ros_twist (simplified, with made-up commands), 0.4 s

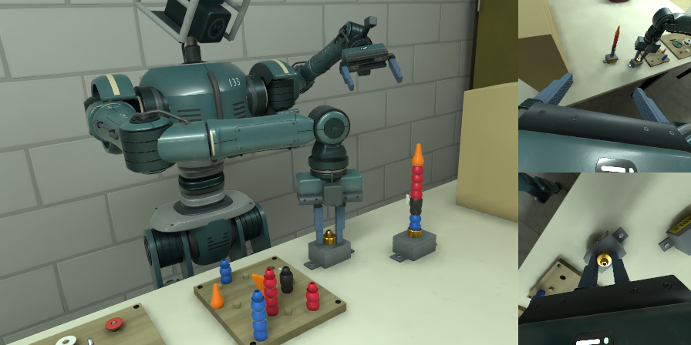R 482 52 1049, -1 -1 -100, 49 87 -1, 24. L 264 382 1292, 75 -35 -56, -47 -88 -8, 110. Base. Camera 1020 -380 1388, -84 46 -29, 50 87 -7

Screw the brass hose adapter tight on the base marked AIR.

right_twist: {linear: {x: 0.002, y: -0.003, z: 0.000}, angular: {x: 0.01, y: 0.00, z: 0.36}}
right_gripper: {position: 0.019}
left_twist: {linear: {x: 0.000, y: 0.000, z: 0.000}, angular: {x: 0.00, y: 0.00, z: 0.00}}
left_gripper: {position: 0.110}
cmd_vel: {linear: {x: 0.000, y: 0.000}, angular: {z: 0.000}}
